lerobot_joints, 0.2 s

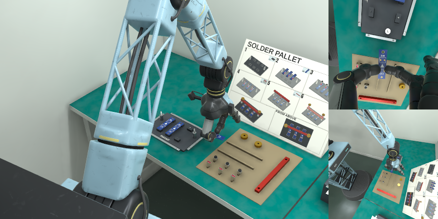R joints -9 40 -6 109 7 32 3, 686 46 66, -1 0 -100, 100 -8 -1, 8, tips 0 -18 157, 30 110 168, 0 13 160, -30 111 168. Torso joints 497. Camera -319 -404 1022, 67 43 -61, 50 -86 -6
{"j1.pos": -8.9, "j2.pos": 39.6, "j3.pos": -5.9, "j4.pos": 108.9, "j5.pos": 6.8, "j6.pos": 32.3, "j7.pos": 3.4, "grip.pos": 5, "thumb_x.pos": 0.0, "thumb_y.pos": -18.2, "thumb_z.pos": 157.5, "index_x.pos": 30.3, "index_y.pos": 110.5, "index_z.pos": 167.6, "middle_x.pos": 0.0, "middle_y.pos": 12.9, "middle_z.pos": 160.0, "ring_x.pos": -30.3, "ring_y.pos": 111.0, "ring_z.pos": 167.8, "t1.pos": 496.8}

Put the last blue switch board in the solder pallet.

{"j1.pos": -16.8, "j2.pos": 40.4, "j3.pos": -12.2, "j4.pos": 108.2, "j5.pos": 14.5, "j6.pos": 33.3, "j7.pos": 25.0, "grip.pos": 3, "thumb_x.pos": 0.0, "thumb_y.pos": -16.9, "thumb_z.pos": 156.8, "index_x.pos": 30.3, "index_y.pos": 110.1, "index_z.pos": 167.8, "middle_x.pos": 0.0, "middle_y.pos": 11.2, "middle_z.pos": 159.3, "ring_x.pos": -30.3, "ring_y.pos": 110.9, "ring_z.pos": 167.9, "t1.pos": 496.8}
